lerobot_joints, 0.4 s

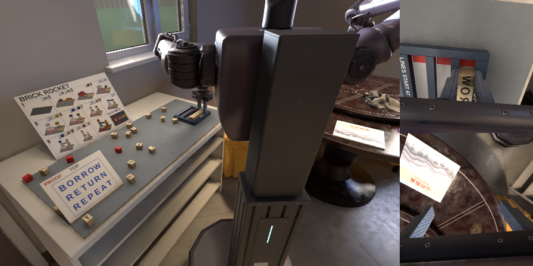R joints -4 129 -4 106 -69 35 112, 399 -467 279, 0 0 -100, 0 100 0, 110. L joints 92 20 -116 62 -67 13 -80, 593 163 47, 0 0 -100, -58 -81 0, 25. Torso joints 693. Base. Camera -506 201 582, 84 -2 -53, -3 -100 -1
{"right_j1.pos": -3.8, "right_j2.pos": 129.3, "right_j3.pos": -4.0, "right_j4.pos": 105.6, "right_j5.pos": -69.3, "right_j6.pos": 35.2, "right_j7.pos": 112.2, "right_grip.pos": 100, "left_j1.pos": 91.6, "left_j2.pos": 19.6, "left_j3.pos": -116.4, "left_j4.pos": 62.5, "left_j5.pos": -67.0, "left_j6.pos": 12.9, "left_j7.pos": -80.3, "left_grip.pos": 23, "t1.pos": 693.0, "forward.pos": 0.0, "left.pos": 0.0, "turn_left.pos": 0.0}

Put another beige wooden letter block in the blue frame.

{"right_j1.pos": -3.8, "right_j2.pos": 129.3, "right_j3.pos": -4.0, "right_j4.pos": 105.6, "right_j5.pos": -69.4, "right_j6.pos": 35.2, "right_j7.pos": 112.2, "right_grip.pos": 100, "left_j1.pos": 91.6, "left_j2.pos": 19.6, "left_j3.pos": -116.5, "left_j4.pos": 62.5, "left_j5.pos": -67.0, "left_j6.pos": 12.9, "left_j7.pos": -80.3, "left_grip.pos": 36, "t1.pos": 692.9, "forward.pos": 0.0, "left.pos": 0.0, "turn_left.pos": 0.0}
